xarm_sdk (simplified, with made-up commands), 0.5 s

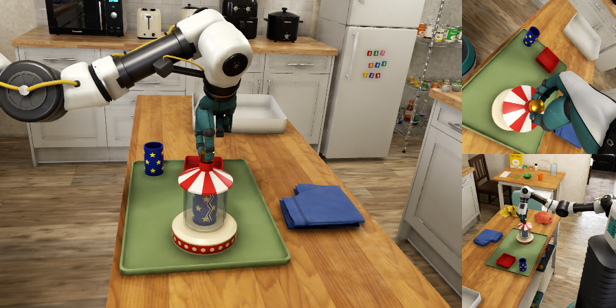R 519 -486 207, -8 -15 -99, 46 87 -17, 21, tips 14 28 124, 24 63 125, 6 65 125, -10 43 56, -22 42 51. Base. Camera 83 -1068 535, 59 69 -41, 77 -63 6
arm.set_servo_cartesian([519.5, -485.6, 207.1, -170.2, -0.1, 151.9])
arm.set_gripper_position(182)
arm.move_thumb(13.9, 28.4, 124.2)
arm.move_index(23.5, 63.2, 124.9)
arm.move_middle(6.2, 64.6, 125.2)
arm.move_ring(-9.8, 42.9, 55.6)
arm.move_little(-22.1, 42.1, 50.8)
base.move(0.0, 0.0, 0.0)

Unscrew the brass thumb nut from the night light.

arm.set_servo_cartesian([522.1, -484.4, 206.8, -169.9, 0.2, 147.9])
arm.set_gripper_position(56)
arm.move_thumb(12.9, 31.4, 123.2)
arm.move_index(23.5, 62.2, 123.9)
arm.move_middle(6.2, 62.6, 124.2)
arm.move_ring(-9.9, 42.7, 55.8)
arm.move_little(-21.8, 42.1, 50.9)
